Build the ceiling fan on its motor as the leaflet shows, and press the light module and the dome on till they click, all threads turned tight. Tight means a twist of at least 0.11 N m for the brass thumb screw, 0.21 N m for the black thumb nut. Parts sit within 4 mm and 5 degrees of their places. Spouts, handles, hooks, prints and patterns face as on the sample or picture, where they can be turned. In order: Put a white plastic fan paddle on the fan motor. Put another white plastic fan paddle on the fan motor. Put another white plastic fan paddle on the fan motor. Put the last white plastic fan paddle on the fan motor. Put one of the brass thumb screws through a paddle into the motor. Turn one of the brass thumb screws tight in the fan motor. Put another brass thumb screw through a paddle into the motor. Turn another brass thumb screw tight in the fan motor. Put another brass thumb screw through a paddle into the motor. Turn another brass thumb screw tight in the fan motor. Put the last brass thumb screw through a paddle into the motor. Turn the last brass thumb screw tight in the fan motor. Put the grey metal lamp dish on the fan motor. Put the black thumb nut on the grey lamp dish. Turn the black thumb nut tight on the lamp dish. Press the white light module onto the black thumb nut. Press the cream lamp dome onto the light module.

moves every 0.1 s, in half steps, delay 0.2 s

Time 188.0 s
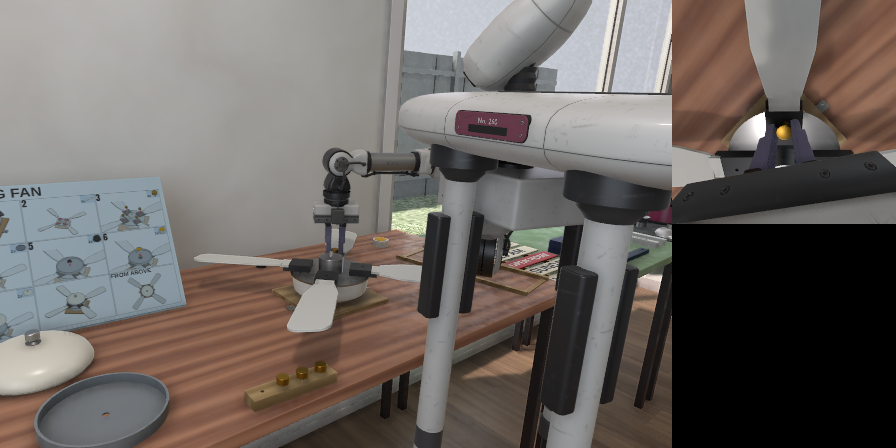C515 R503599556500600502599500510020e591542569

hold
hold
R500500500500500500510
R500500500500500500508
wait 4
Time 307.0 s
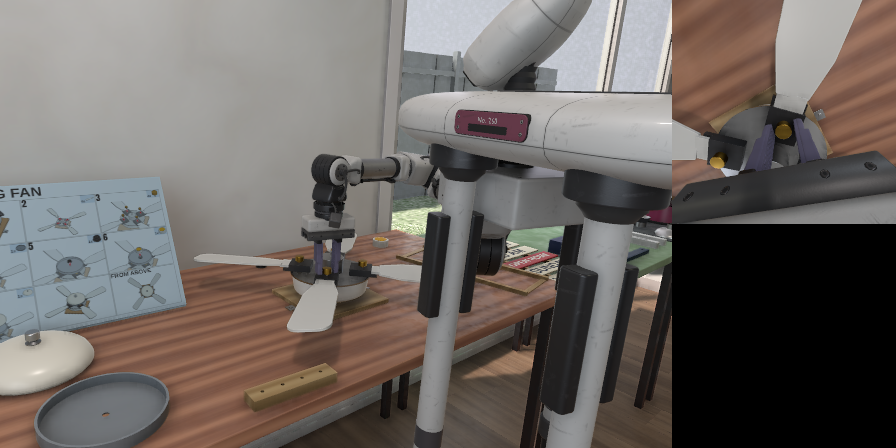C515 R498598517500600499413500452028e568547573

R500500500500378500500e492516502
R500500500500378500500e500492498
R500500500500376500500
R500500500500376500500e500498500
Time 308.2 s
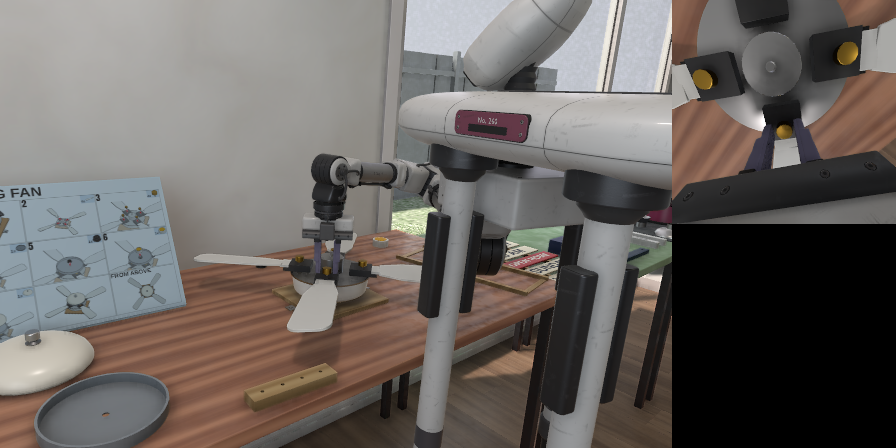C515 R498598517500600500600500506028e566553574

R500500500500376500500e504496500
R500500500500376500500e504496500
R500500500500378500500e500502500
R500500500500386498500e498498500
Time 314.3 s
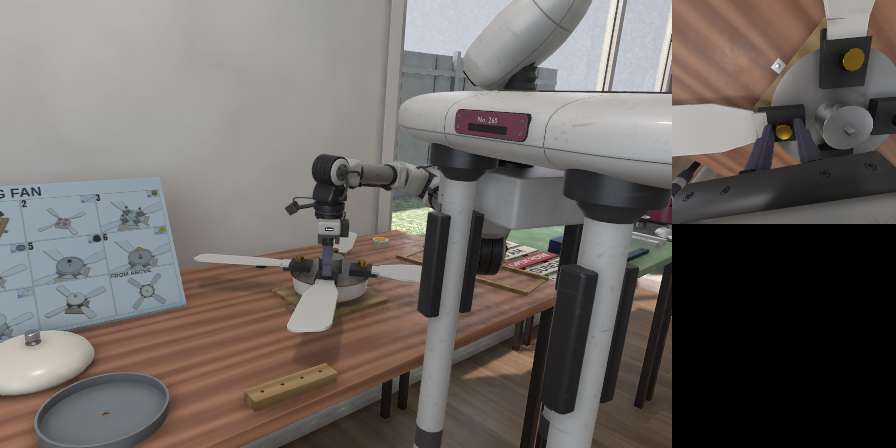C515 R498598517499600500497500600028e566555575

R500500500500502500500
R500500500500510500500
R500500500500552500500
R500500500500596500500e516454491
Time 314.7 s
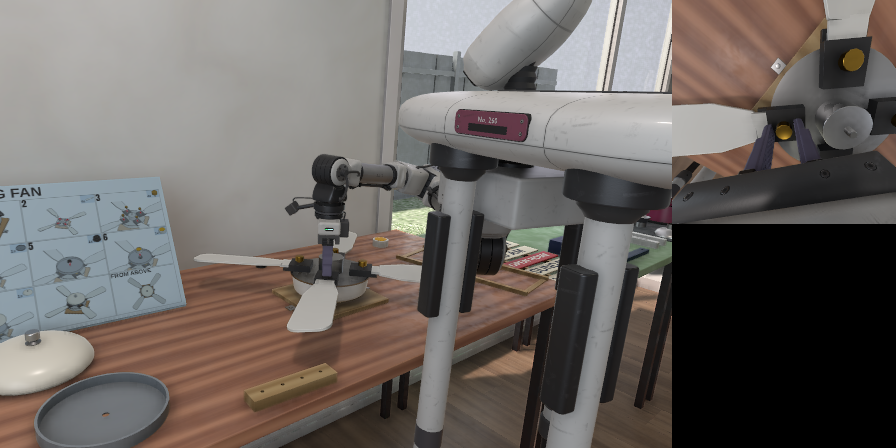C515 R498598517499600500497500600028e566555575

R500500500500618500500
R500500500500622500500
R500500500498622500500
R500500500500622500500e508470490
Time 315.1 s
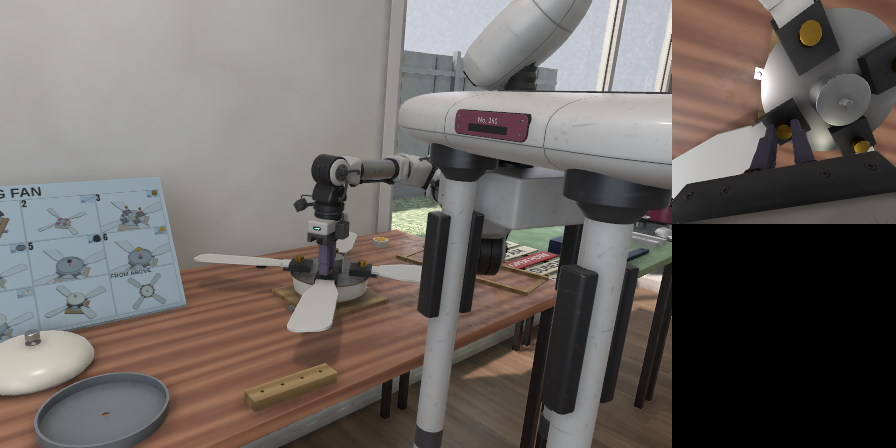C515 R498598517500600501553499585020e568547573

R500500500500622500500e502494498
R500500498500622502500e500502500
R500500498500622502500e500506502
R500500498500622500500e500496498
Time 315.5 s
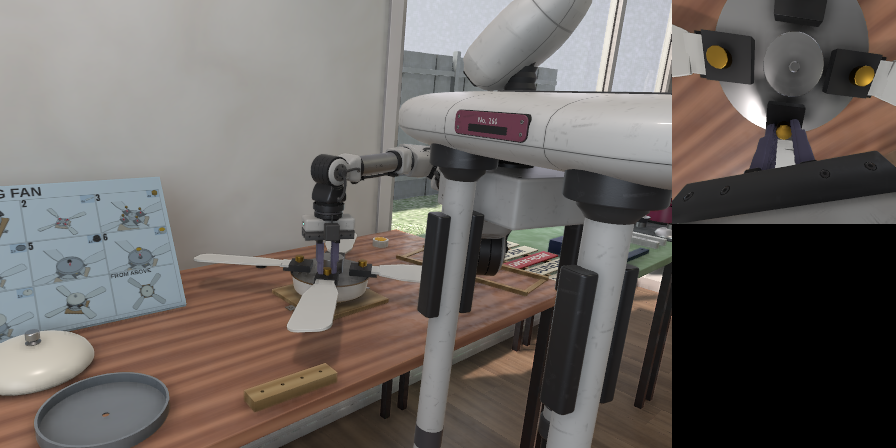C515 R498598517501600500599499512020e570540571

R498500498500622500500e498504502
R498500498500622502500e502500500
R498500498500622502500e502502502
R498500500500624502500e502504502
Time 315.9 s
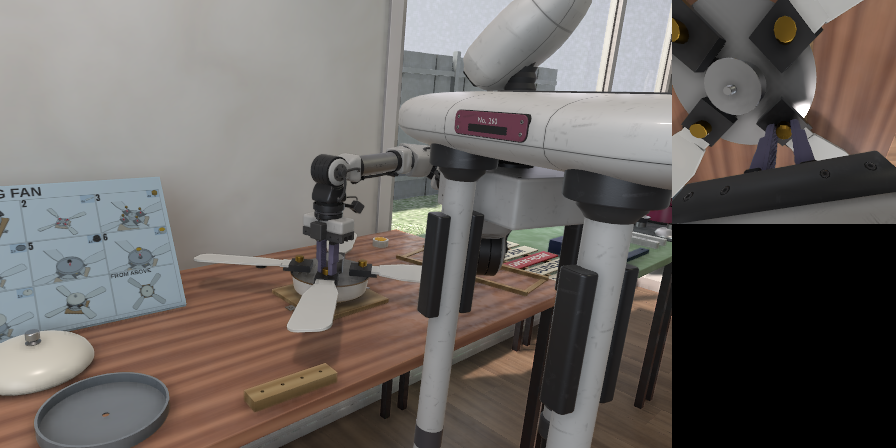C515 R498598517501600500571500430020e570540571

R498500500500624502500e502496498
R498502500500622500500e500502500
R498502500500622500500e500496498
R498502500502622500500e496502500
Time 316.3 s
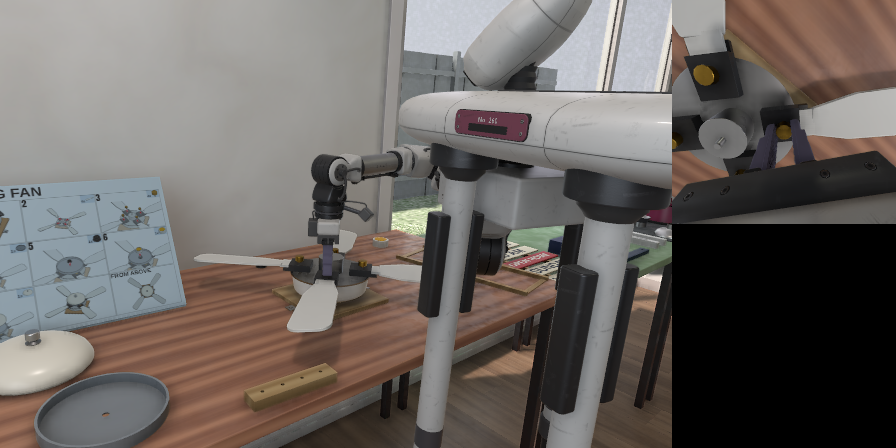C515 R498598517500600500489500401020e570540571

R498502500502622500500e496502500
R498502500500622500500e500498498
R498502500500622500500e498502500
R498502500502614500510e500496500
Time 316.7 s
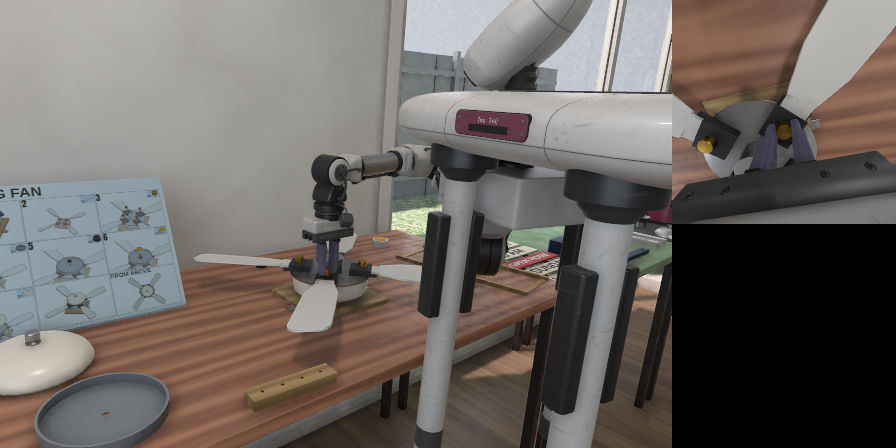C515 R498598517500600500416500446020e570540571

R498502500502574500508
R498502500500522500500
R500502500500456500500
R500500502500406500500e487550517
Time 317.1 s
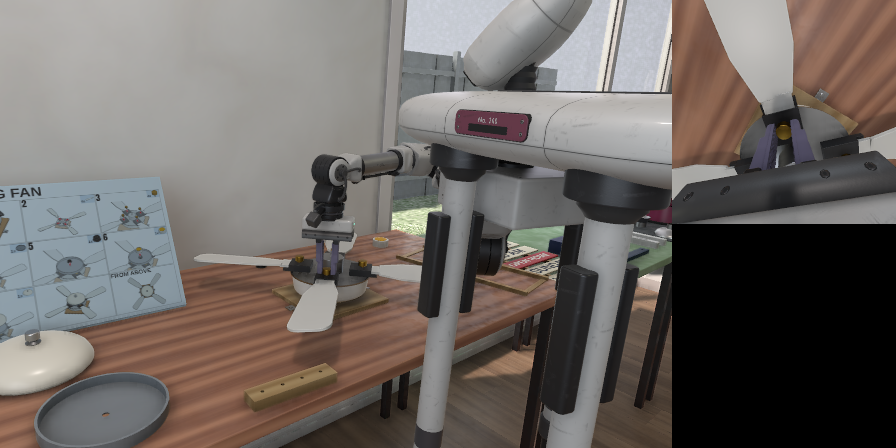C515 R498598517500600500402500519021e570538570

R500498502500382500500
R500500500500378500500
R500500500500378500500
R500500500500378500500e488532507
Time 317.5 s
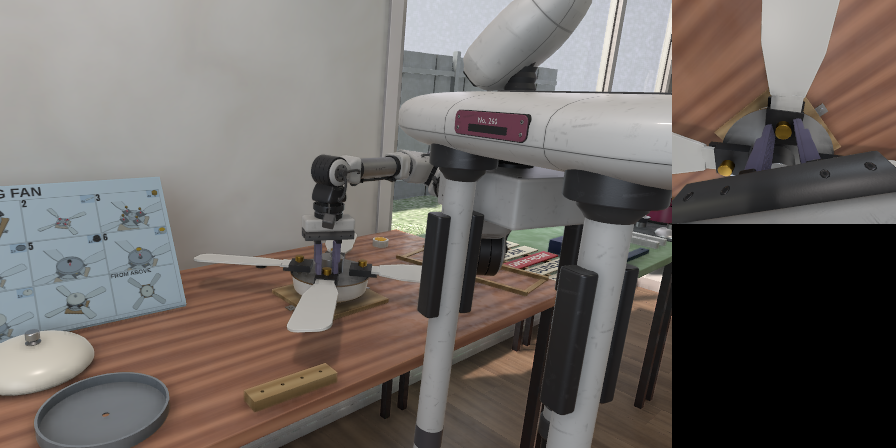C515 R498599517500600500406500465028e568546573

R500500500500378500500e494518504
R500500500500378500500e498502500
R500500500500378500500e498504500
R500500500500378500500e500500500
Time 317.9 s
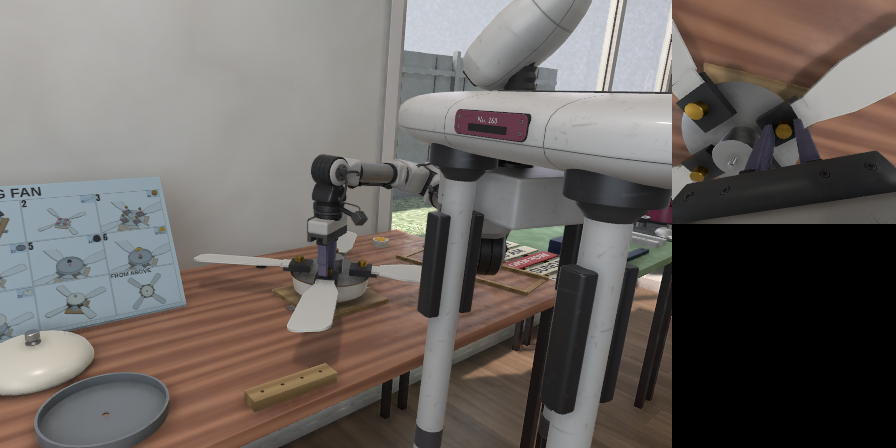C515 R498598517500600500468500405028e566554574

R500500500500376500500e498502500
R502500500500376500500e504490498
R500500500500378500500e498502500
R500500500500378500500e502496500
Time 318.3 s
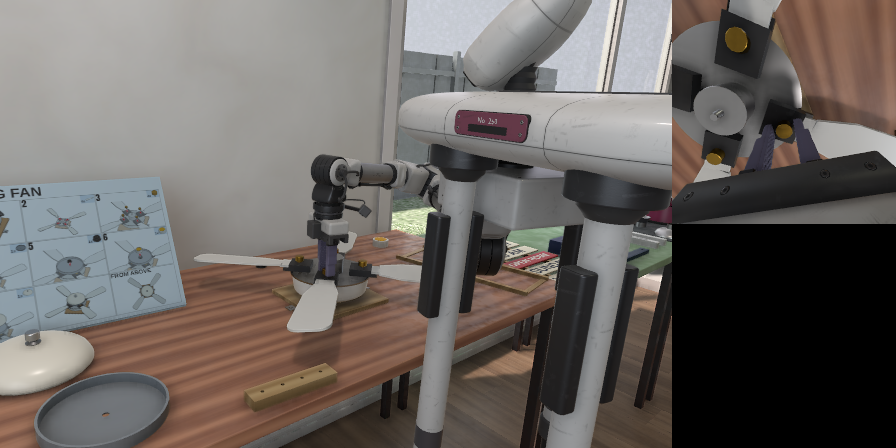C515 R498598517500600500555500416028e566554574

R500502500500378500500e500506502
R502500500500378500500e502500500
R500500500500378500500e496508500
R500500500500378500500e500496498
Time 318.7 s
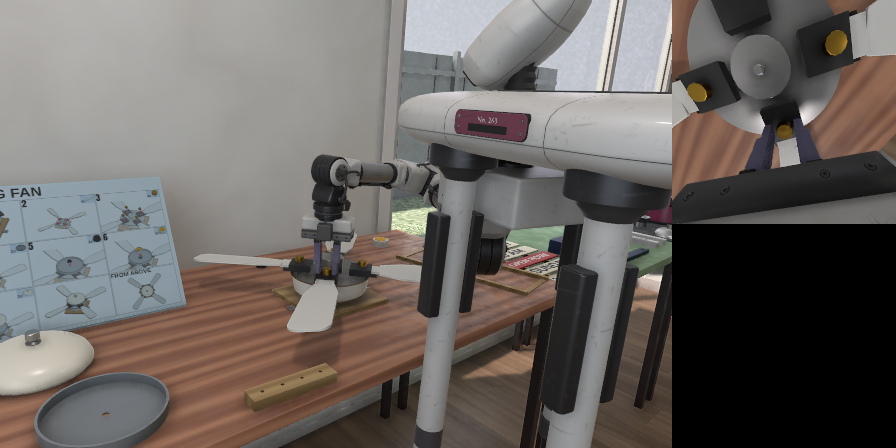C515 R498599517500600500600500491028e566554574

R500500500500376500500e498506500
R500500500500376500500e500496498
R500500500500378500500e494506498
R500500500500386500500e502492498
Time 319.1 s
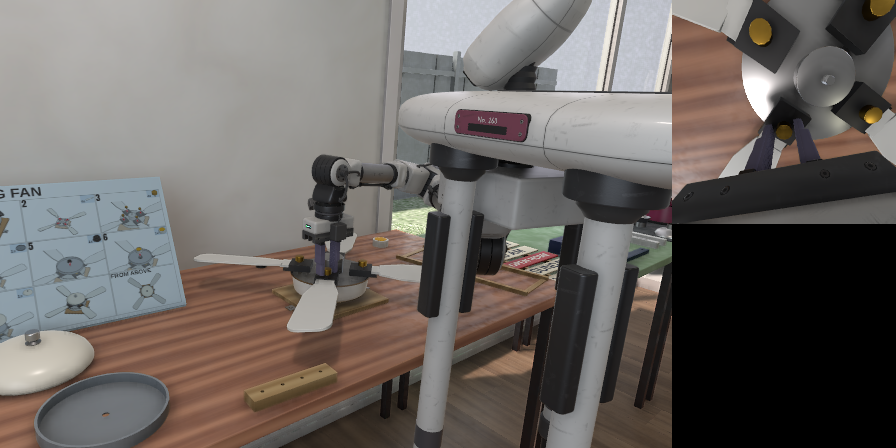C515 R498598517500600500569500572028e566554575

R500500500500428500500e504484496
R500500500502472500500
hold
hold
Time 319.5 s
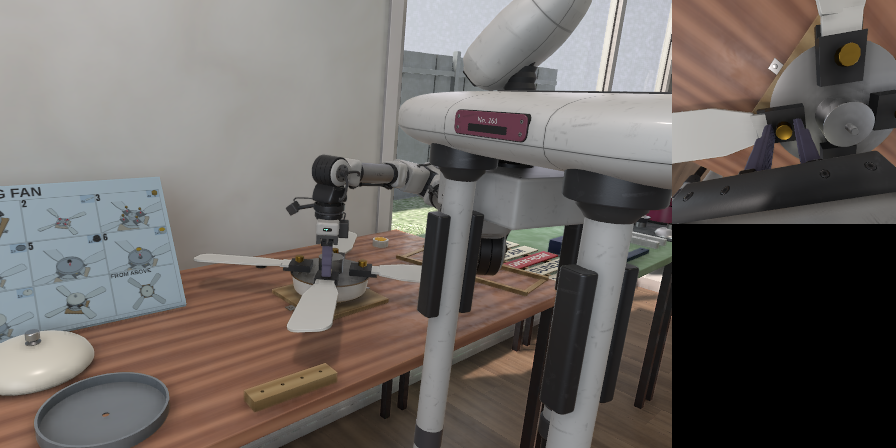C515 R498599517500600500501500600028e566553574

R500500500500502500484
R500500500500512500500
R500500500500552500500
R500500500498596500500
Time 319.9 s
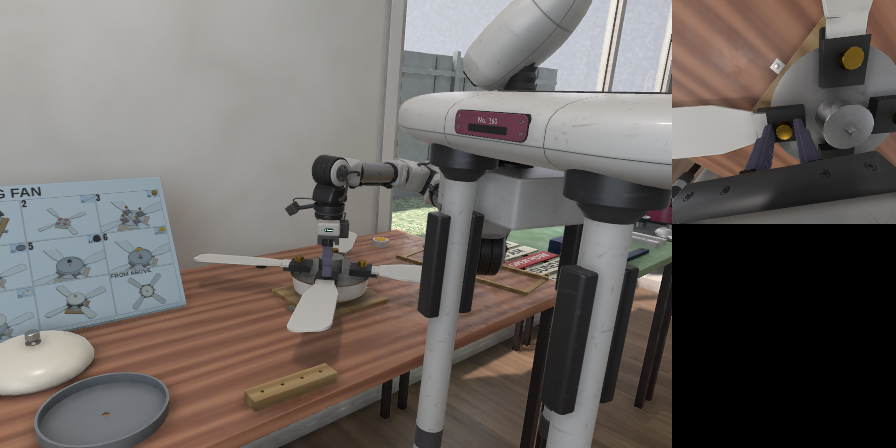C515 R498599517500600501500499600027e566552574

R500500500498618500500
R500500500500622500500
R500500500500622500500e510464490
R500500500500622500500e508478494
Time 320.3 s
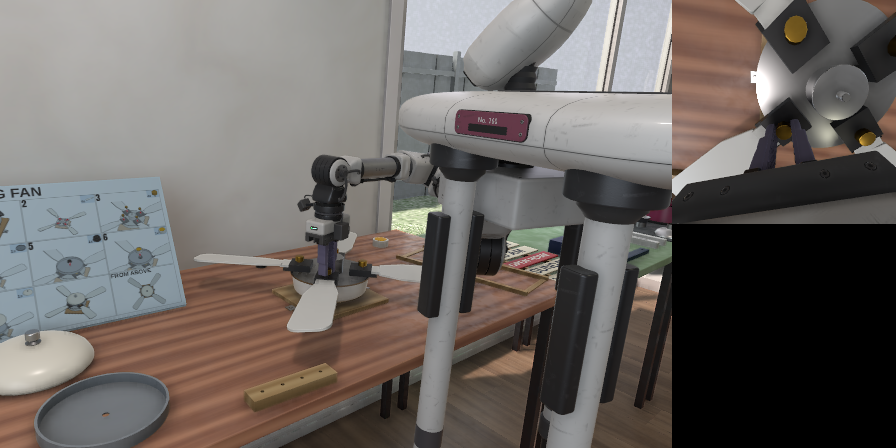C515 R498599517500600500564500577020e569545573

R500500500500622500500e500498498
R500500498500622500500e500500500
R500500498500622500500e498502500
R500500498500624500500e498504502
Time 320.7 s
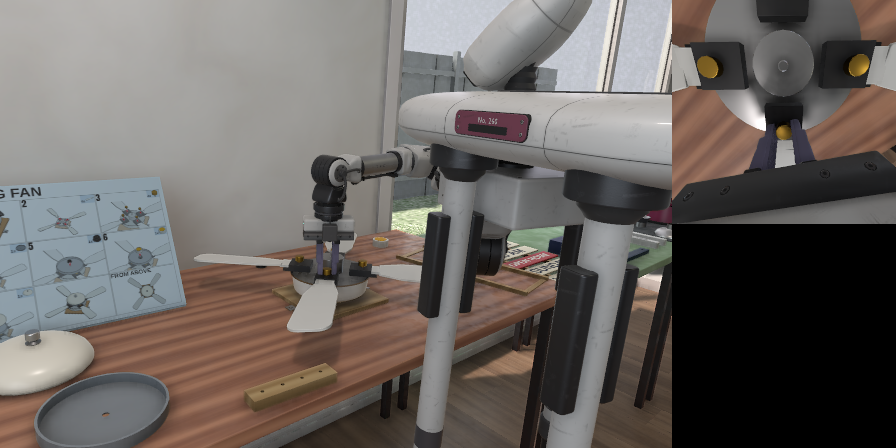C515 R498599517500600500600500499020e570540571

R498500498500624500500e500498500
R498500498500622500500e500500502
R498500500500622500500e502496500
R498500500500622500500e498502500
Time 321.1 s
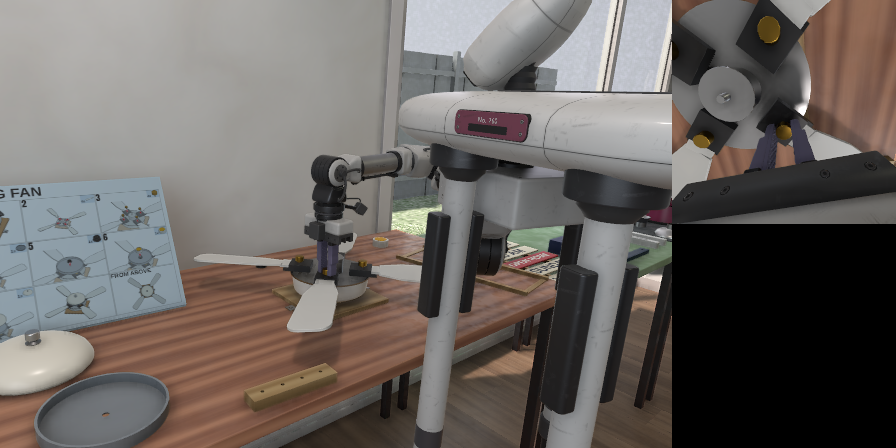C515 R498599517500600500561500421020e570540571

R498500500500622500500e498504500
R498500500500622502500e500500498
R498500500500622502500e500502500
R498500500500622500500e500496498
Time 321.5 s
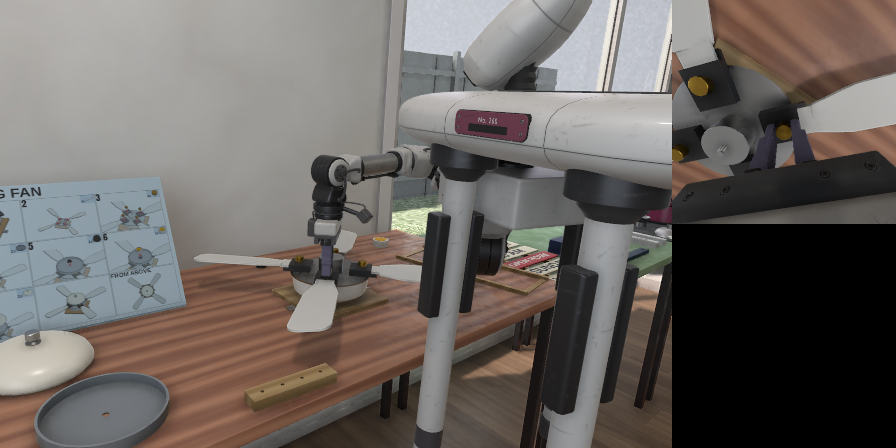C515 R498599517500600500476500403020e570540571

R498500500500624500500e498502500
R498500500502624500500e500498500
R498500500500622500500e498498498
R498500500500614500510e504482494
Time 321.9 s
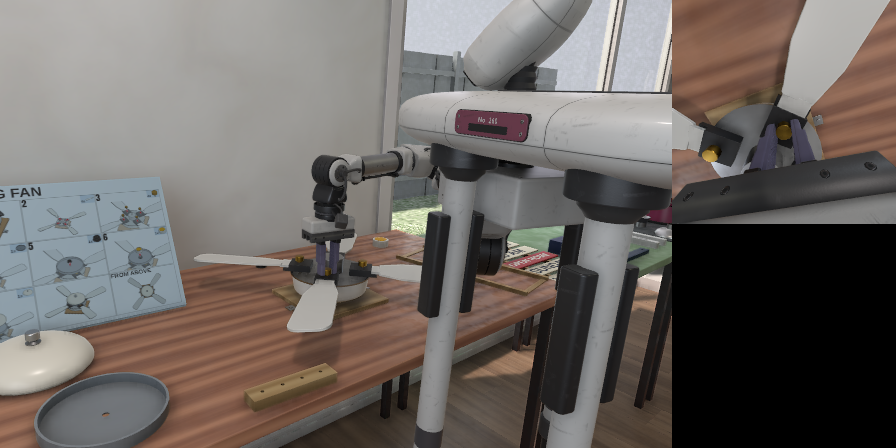C515 R498599517500600499409500458020e571540571

R498500500500574500508
R500500500502522500500
R500500500500456500500
R500500500500404500500e487548517
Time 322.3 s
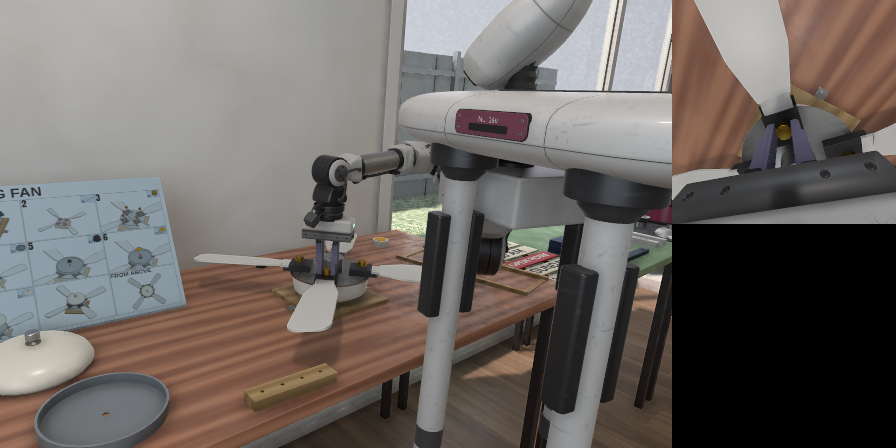C515 R498599517500600500403500523020e571537570

R500500502500382500500
R500500500500378500500
R500500500500378500500e481556513
R500502500500378500500
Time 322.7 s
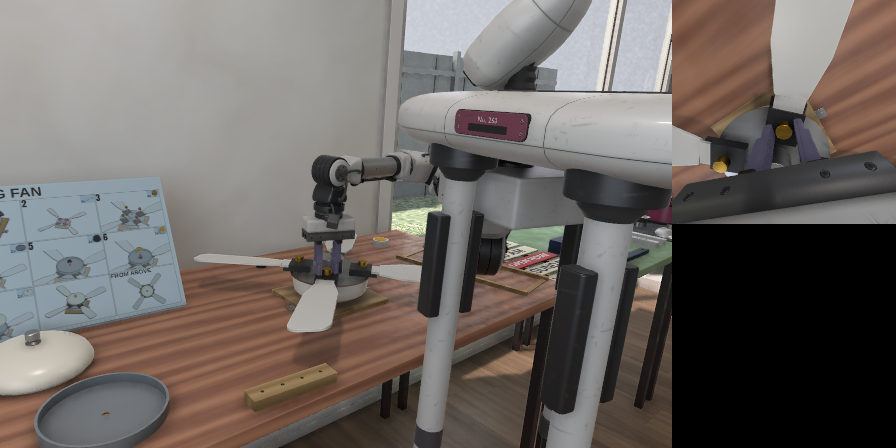C515 R498599517500600500410500457028e569545572

R500500500500378500500e492520504
R500500500500378500500e494506500
R500500500500378500500e502494500
R500500500500376500500
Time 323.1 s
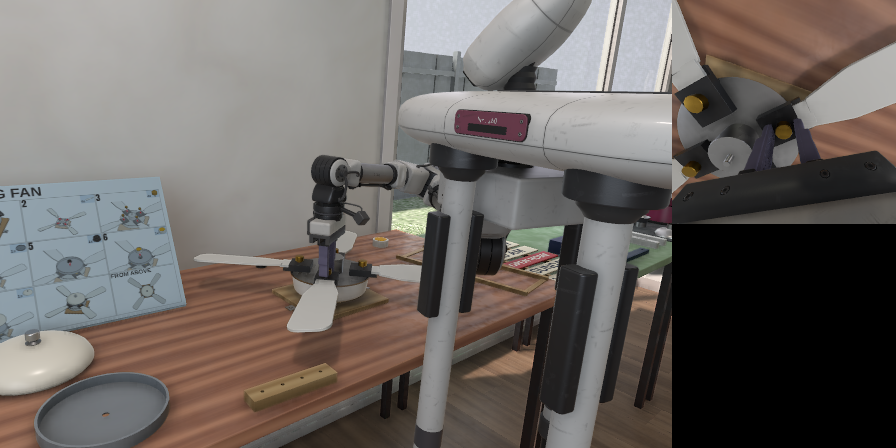C515 R498599517500600500477500403028e566554574

R500500500500376500500e500498500
R500500500500378500500e498504500
R500500502500378500500e504490498
R500500500500378500500e502496500
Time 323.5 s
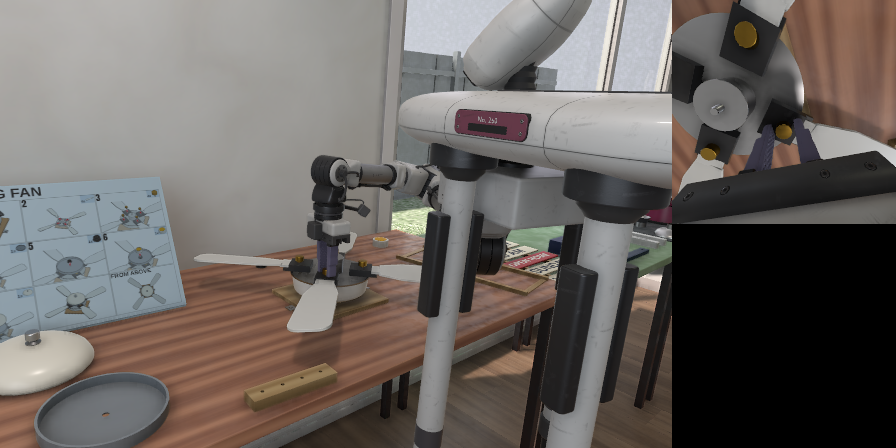C515 R498599517500600500563500422028e565554575

R500500500500378500500e502496500
R500500500500378500500e500502500
R500500500500378500500e502498500
R500498500500378500500e498504500
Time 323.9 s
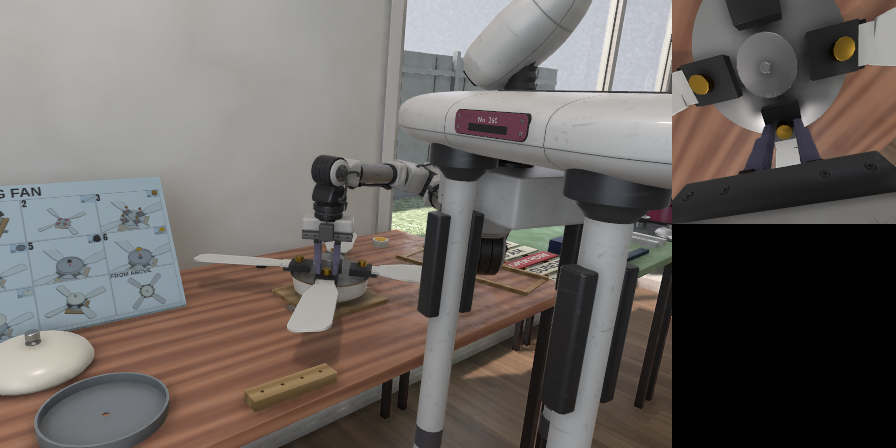C515 R498599517500600500600500500028e566554574

R500500500500378500500e500502500
R500500500500376500500e500504500
R500500500500376498500e500496500
R500500500500386498500
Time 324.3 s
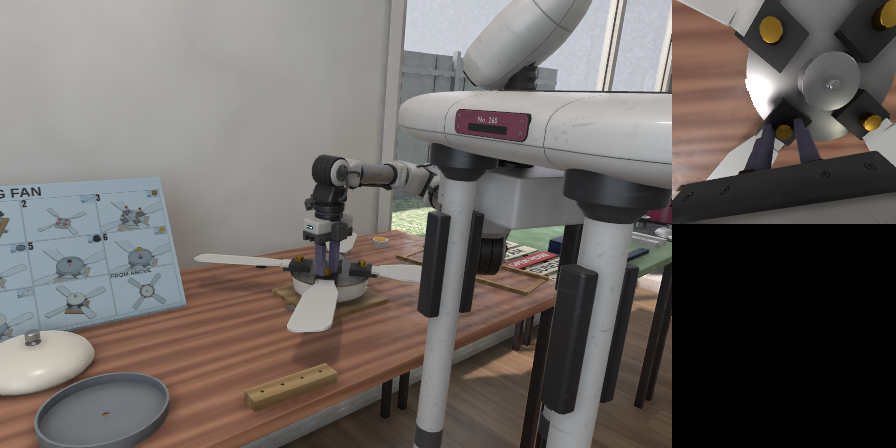C515 R498599517499600500563500578028e566554575

R500500500500428500500
hold
R500500500500496500500
hold
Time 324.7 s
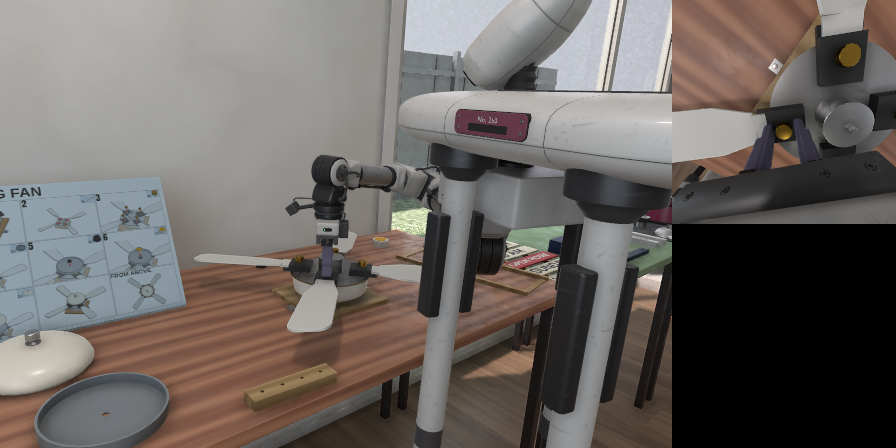C515 R498599517500600500502500600028e565556575

hold
R500500500500502500483
R500500500500510500500
R500500500500550500500
R500500500500594500500
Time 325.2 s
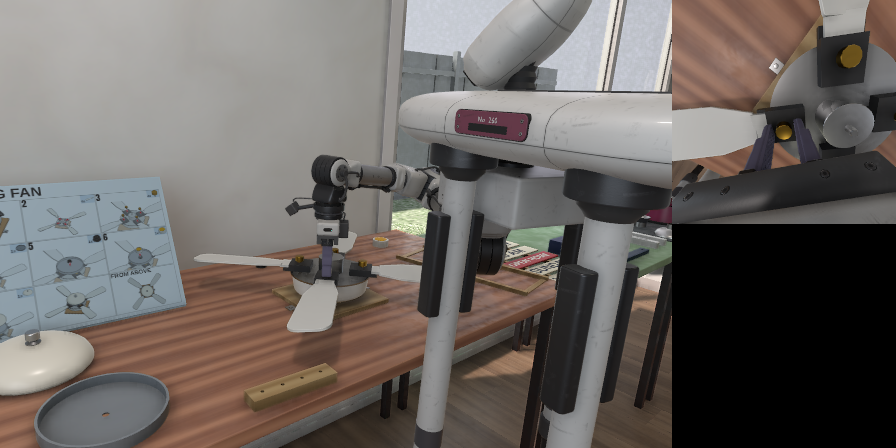C515 R498599517500600500502500600028e565557575

R500500500500616500500
R500500500500622500500e519438485
R500500500500622500500
R500500500500622500500e515452485
